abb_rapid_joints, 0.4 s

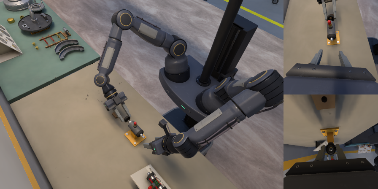R joints 16 51 18 90 30 52 62, 505 -34 90, -8 84 -53, -100 -9 0, 34. L joints 15 28 8 102 20 46 61, 488 164 133, 15 -59 -79, -98 3 -21, 55. Torso joints 527. Base. Camera 751 431 946, -37 -50 -79, -82 57 2
T_ROB_R: MoveAbsJ [15.9,51.3,18.3,89.7,29.7,52.1,61.6], vmax, fine, tool0;
T_ROB_R: g_MoveTo 34.3;
T_ROB_L: MoveAbsJ [15.2,27.7,7.7,102.0,19.8,45.6,60.7], vmax, fine, tool0;
T_ROB_L: g_MoveTo 54.9;
Set_torso [526.6];
Set_base [0.0,0.0,0.0];

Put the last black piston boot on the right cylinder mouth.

T_ROB_R: MoveAbsJ [15.5,51.4,18.5,89.8,29.8,51.7,61.6], vmax, fine, tool0;
T_ROB_R: g_MoveTo 27.8;
Set_base [0.0,0.1,0.0];
